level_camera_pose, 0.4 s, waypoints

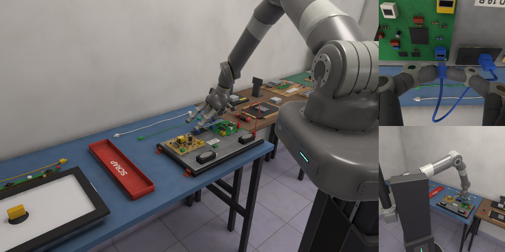R 119 572 1150, -22 96 17, -77 -6 -64, 11, tips 0 -18 157, 30 126 155, 0 16 160, -30 126 156. Base. Camera 1447, 1 46 89, 100 -3 0
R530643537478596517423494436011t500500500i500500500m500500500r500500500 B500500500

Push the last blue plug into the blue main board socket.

R528647540478596518423494436000t500519487m500469478
